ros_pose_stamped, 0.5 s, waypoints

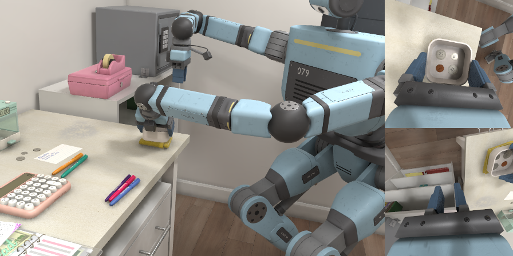R 473 -326 181, 1 0 -100, 67 74 1, 24. L 615 -192 56, -42 -49 -76, -77 64 0, 85. Camera 1115 888 494, -47 -81 -34, -87 48 6
right_pose: {position: {x: 0.4726, y: -0.3258, z: 0.1806}, orientation: {x: 0.358, y: 0.934, z: 0.002, w: 0.003}}
right_gripper: {position: 0.0244}
left_pose: {position: {x: 0.6150, y: -0.1924, z: 0.0561}, orientation: {x: 0.396, y: -0.851, z: 0.145, w: 0.312}}
left_gripper: {position: 0.0852}

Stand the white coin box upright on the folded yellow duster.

right_pose: {position: {x: 0.4724, y: -0.3258, z: 0.1808}, orientation: {x: 0.358, y: 0.934, z: 0.002, w: 0.003}}
left_pose: {position: {x: 0.6151, y: -0.1923, z: 0.0526}, orientation: {x: 0.396, y: -0.853, z: 0.145, w: 0.308}}
left_gripper: {position: 0.0940}
